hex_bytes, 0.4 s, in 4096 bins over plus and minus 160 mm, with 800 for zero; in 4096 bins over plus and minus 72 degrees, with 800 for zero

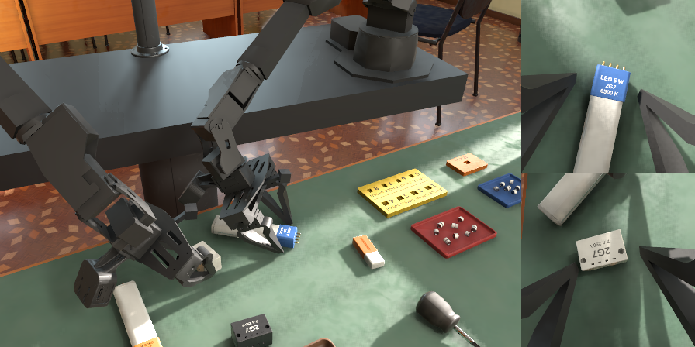R -98 491 501, 42 83 36, 65 0 -76, 66. L 28 500 570, 49 86 -11, -25 2 -97, 66. Camera 514, 0 56 83, 100 1 0

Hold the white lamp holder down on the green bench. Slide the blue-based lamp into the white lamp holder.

8098138057FC8017FE6817F68077FE7FB7FF7FF99C
